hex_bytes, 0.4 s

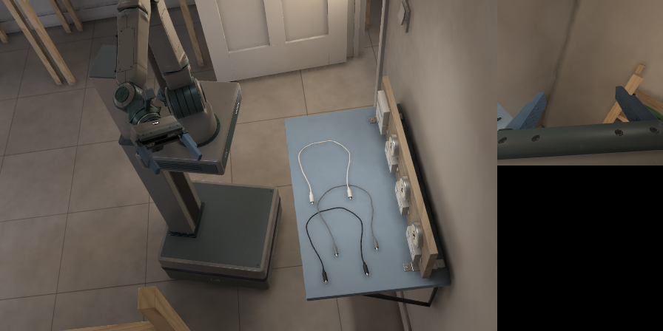R -306 996 689, 56 9 -82, -73 -42 -54, 102. Camera 1503, -12 83 55, 99 14 0

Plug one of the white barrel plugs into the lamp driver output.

6F743194873B55C90B2D1
